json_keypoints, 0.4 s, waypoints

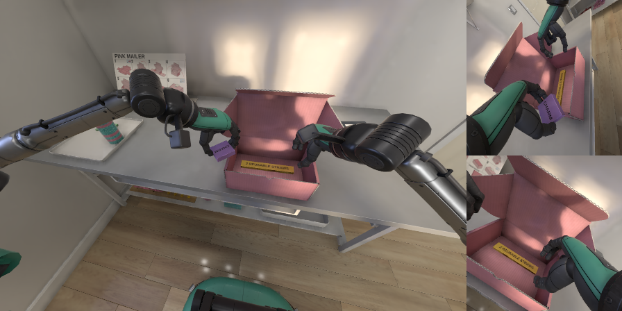R 477 -108 943, 15 18 -97, 98 7 16, 44, tips 15 17 125, 23 76 125, 6 76 125, -10 41 66, -21 39 60. L 454 109 965, 15 0 -99, -59 80 -9, 49, tips 16 -13 124, 24 -78 125, 7 -77 125, -10 -43 56, -22 -42 51. Base. Head 10 38. Camera 154 15 1264, 67 14 -73, 17 -98 -3
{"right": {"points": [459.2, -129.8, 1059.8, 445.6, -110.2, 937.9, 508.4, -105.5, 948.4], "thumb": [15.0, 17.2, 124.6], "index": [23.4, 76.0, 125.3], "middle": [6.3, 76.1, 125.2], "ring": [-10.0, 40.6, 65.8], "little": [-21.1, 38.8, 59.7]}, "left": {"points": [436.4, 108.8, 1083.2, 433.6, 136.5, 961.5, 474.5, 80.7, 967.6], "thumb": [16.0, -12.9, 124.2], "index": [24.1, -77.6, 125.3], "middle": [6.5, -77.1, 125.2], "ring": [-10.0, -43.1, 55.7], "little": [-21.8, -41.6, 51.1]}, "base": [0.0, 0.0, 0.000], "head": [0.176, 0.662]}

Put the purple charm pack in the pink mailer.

{"right": {"points": [422.2, -224.9, 1095.2, 413.5, -221.7, 971.3, 472.5, -200.1, 984.3], "middle": [6.2, 75.7, 124.7], "ring": [-10.1, 40.6, 65.9], "little": [-21.6, 38.8, 59.9]}, "left": {"points": [469.9, 33.0, 1045.1, 480.7, 63.2, 926.2, 495.6, 10.2, 926.9], "thumb": [16.4, -27.9, 122.2], "index": [22.7, -70.2, 124.3], "middle": [6.3, -68.7, 123.2], "ring": [-10.1, -43.4, 55.5], "little": [-21.4, -41.5, 51.1]}, "base": [0.1, 0.2, 0.000]}
